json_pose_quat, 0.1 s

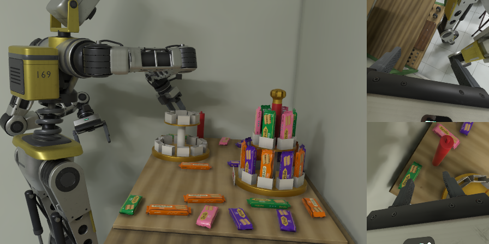R 532 -45 988, 54 -20 -82, -7 -98 20, 62. L 211 113 859, -5 -62 -78, -82 47 -32, 110. Base. Camera -538 -1291 1292, 64 74 -20, 76 -65 4
{"right": {"position": [0.532, -0.045, 0.988], "rotation": [0.104, 0.953, -0.005, 0.284], "gripper": 0.062}, "left": {"position": [0.211, 0.113, 0.859], "rotation": [0.173, 0.432, -0.839, 0.282], "gripper": 0.110}, "base": [0.000, 0.000, 0.000]}

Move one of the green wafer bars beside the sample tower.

{"right": {"position": [0.551, -0.014, 0.949], "rotation": [0.082, 0.929, -0.107, 0.344]}}
